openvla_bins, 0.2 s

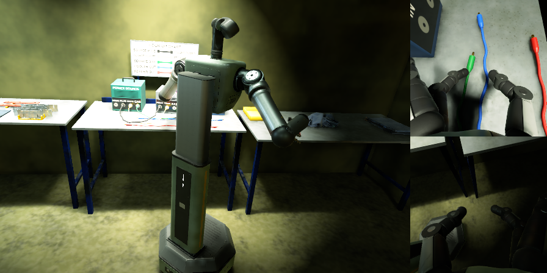R 497 13 1682, 0 33 94, 100 8 -3, 43, tips 0 -31 144, 23 101 131, 0 30 146, -23 100 131. L -49 -212 2274, 62 67 41, 10 45 -89, 35, tips 0 27 145, 23 -103 129, 0 -26 147, -23 -101 131. Base. Camera 1669, 7 -91 -41

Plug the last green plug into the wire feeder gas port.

128 128 128 128 128 128 87 128 128 128 128 128 128 128 128 128 128 128 128 136 148 142 117 121 134 70 128 128 128 128 128 128 128 128 128 128 128 128 128 128 128
